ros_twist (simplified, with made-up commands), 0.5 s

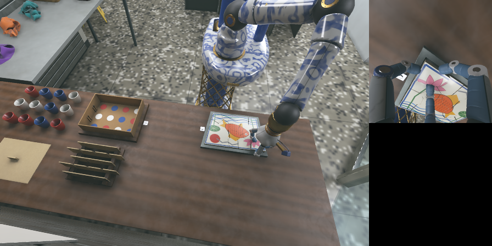R 500 171 26, 1 -1 -100, 13 -99 1, 40, tips 0 -29 132, 24 12 132, -25 13 132. Base. Camera 873 -97 753, -52 -8 -85, -15 99 0

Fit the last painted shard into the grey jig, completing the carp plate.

twist: {linear: {x: 0.000, y: 0.000, z: -0.001}, angular: {x: 0.00, y: 0.00, z: 0.00}}
gripper: {position: 0.044}
thumb: {thumb_x: 0.000, thumb_y: -0.020, thumb_z: 0.005}
index: {index_x: 0.031, index_y: 0.013, index_z: 0.016}
middle: {middle_x: -0.030, middle_y: 0.013, middle_z: 0.015}
cmd_vel: {linear: {x: 0.000, y: 0.000}, angular: {z: 0.000}}
